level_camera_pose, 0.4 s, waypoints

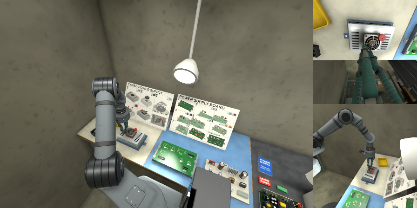R -216 778 613, 0 100 0, 94 0 35, 20. Base. Camera 884, 0 65 76, 100 0 0
R446695403500600500594500535020 B500500500

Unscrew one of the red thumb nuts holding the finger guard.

R446695403500600500530500596010
